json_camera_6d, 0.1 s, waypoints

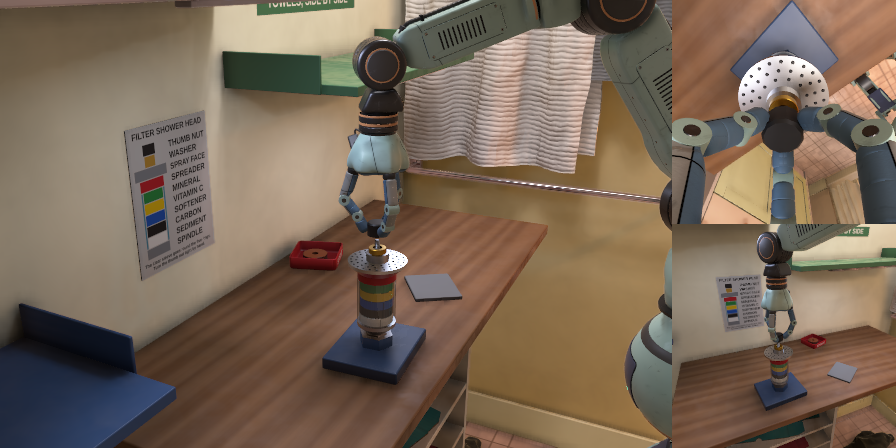R 66 1 1075, 1 94 33, 99 3 -13, 25, tips 0 -21 146, 18 10 146, -18 9 146. Base. Camera 599, -1 -94 -34
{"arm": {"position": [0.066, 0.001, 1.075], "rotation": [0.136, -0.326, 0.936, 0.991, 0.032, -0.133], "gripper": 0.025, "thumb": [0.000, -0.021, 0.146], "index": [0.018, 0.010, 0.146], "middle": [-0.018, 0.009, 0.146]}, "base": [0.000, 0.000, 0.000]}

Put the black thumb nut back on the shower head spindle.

{"arm": {"position": [0.068, 0.011, 1.077], "rotation": [0.136, -0.324, 0.936, 0.991, 0.031, -0.133], "gripper": 0.011, "thumb": [0.000, -0.008, 0.140], "index": [0.004, 0.001, 0.139], "middle": [-0.004, 0.000, 0.138]}, "base": [0.000, 0.000, 0.000]}
